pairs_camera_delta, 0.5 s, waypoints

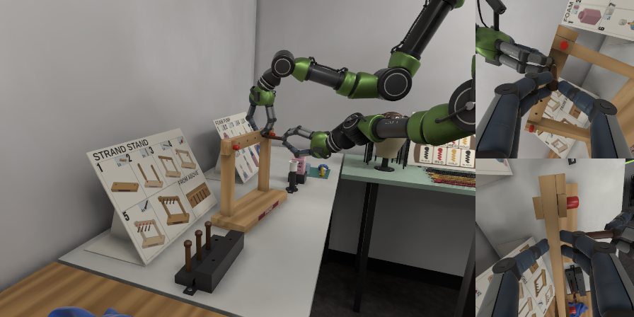R 79 -99 1074, -2 97 26, 86 15 -48, 10, tips 0 -14 145, 12 13 146, -12 13 146. L 165 -62 1034, -87 -17 46, 8 88 47, 7, tips 0 13 144, 12 -11 146, -12 -11 146. Base. Camera 442, 3 -97 -25

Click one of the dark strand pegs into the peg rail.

R: position x=+0 y=+1 z=+0 grip=-10 thumb thumb_x=+0 thumb_y=+22 thumb_z=-11 index index_x=+0 index_y=-19 index_z=-9 middle middle_x=+0 middle_y=-19 middle_z=-9 | L: position x=-9 y=-2 z=+4 grip=-7 thumb thumb_x=+0 thumb_y=-11 thumb_z=-4 index index_x=+0 index_y=+11 index_z=-5 middle middle_x=+0 middle_y=+11 middle_z=-4 | base forward=+0 left=+0 turn_left=+0.0
